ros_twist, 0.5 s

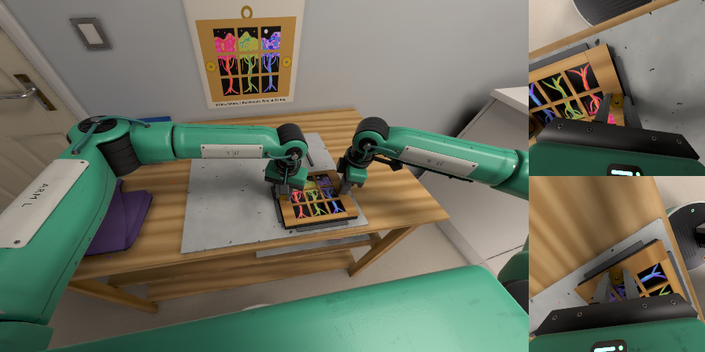R 474 -335 51, 1 1 -100, -93 38 -1, 23. L 475 -135 52, -1 0 -100, 49 87 0, 23. Base. Head -10 49. Camera 132 -16 556, 65 -11 -75, -17 -99 0

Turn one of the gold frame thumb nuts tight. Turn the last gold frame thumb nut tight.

right_twist: {linear: {x: 0.000, y: 0.000, z: 0.000}, angular: {x: 0.00, y: 0.01, z: -0.08}}
right_gripper: {position: 0.038}
left_twist: {linear: {x: 0.000, y: 0.001, z: 0.000}, angular: {x: 0.01, y: -0.01, z: -0.09}}
left_gripper: {position: 0.033}
cmd_vel: {linear: {x: 0.000, y: 0.000}, angular: {z: 0.000}}
head: {pan: 0.00, tilt: 0.00}
